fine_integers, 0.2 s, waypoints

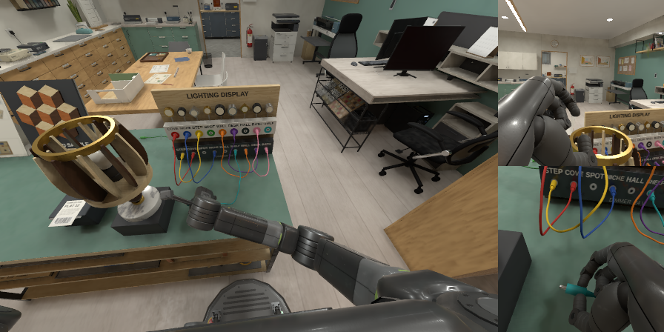R 399 169 54, 8 49 -87, 97 -25 -5, 1, tips 17 35 106, 20 56 108, 6 45 63, -10 42 56, -22 42 51. L 286 416 473, 51 -71 -48, -78 -13 -62, 15, tips 17 -26 106, 17 -68 108, 6 -43 74, -10 -41 65, -21 -39 59. Base. Head -6 47. Camera 70 -4 605, 68 -7 -73, -10 -100 0
39883,16905,5360,-21755,-16627,-5353,79,1706,3468,10627,2015,5629,10778,646,4466,6289,-1000,4247,5593,-2188,4160,5082,28565,41607,47311,17027,-20092,15454,1508,1711,-2560,10632,1722,-6792,10765,633,-4343,7381,-972,-4074,6542,-2138,-3901,5941,0,0,0,-982,8205

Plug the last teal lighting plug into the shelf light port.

41135,14890,10378,-23251,-14528,-5233,0,2006,5368,9527,2215,3829,9578,648,4469,6280,-1044,4216,5634,-2160,4151,5045,28602,41654,47316,17031,-20096,15444,1498,1752,-2548,10672,1710,-6860,10782,634,-4366,7360,-974,-4077,6557,-2101,-3904,5861,-8,-13,-1,-977,8205
